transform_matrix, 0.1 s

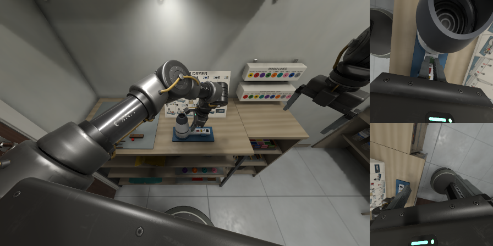R 485 -310 341, 0 0 -100, -73 -69 0, 110. L 580 68 71, -7 30 -95, 98 21 0, 11. Base. Camera 126 16 641, 64 14 -76, 21 -98 0
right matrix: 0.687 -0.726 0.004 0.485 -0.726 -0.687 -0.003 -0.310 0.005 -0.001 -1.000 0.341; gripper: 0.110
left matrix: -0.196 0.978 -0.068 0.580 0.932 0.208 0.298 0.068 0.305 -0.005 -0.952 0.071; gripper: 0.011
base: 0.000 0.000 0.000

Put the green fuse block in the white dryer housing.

right matrix: 0.688 -0.726 0.004 0.485 -0.726 -0.688 -0.003 -0.310 0.005 -0.001 -1.000 0.341
left matrix: -0.196 0.978 -0.067 0.581 0.932 0.207 0.298 0.068 0.306 -0.004 -0.952 0.065; gripper: 0.008
